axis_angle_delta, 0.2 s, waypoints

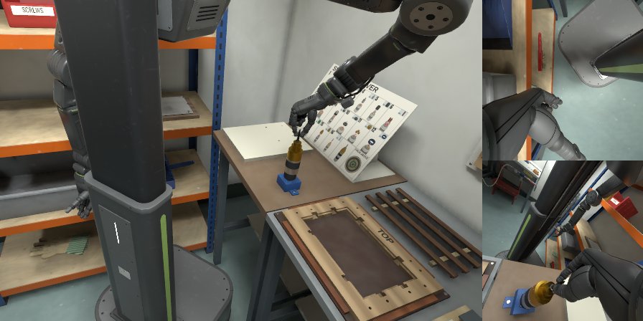R 231 -314 988, -1 0 -100, -35 94 0, 0, tips 13 31 105, 14 47 106, 5 37 62, -8 34 55, -18 33 50. L -111 273 625, -81 -5 -58, -56 -18 81, 81, tips 13 10 103, 18 -89 104, 3 -90 105, -11 -90 102, -24 -88 86. Base. Camera -521 -512 1375, 75 37 -55, 49 -87 9

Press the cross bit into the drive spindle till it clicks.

right position: 0.1 0.0 0.3; rotation: 0.98 0.01 0.21 0.8; thumb: 0.1 0.4 -0.1; index: 0.1 -0.4 -0.1; middle: 0.0 0.0 -0.3; ring: 0.0 0.1 -0.3; little: 0.1 0.1 -0.2
left position: 0.1 0.0 0.0; rotation: 0.06 -0.99 0.13 0.1; thumb: 0.0 0.0 0.0; index: 0.0 0.0 0.0; middle: 0.0 0.0 0.0; little: 0.0 0.0 0.0
base: 0.0 0.0 0.0
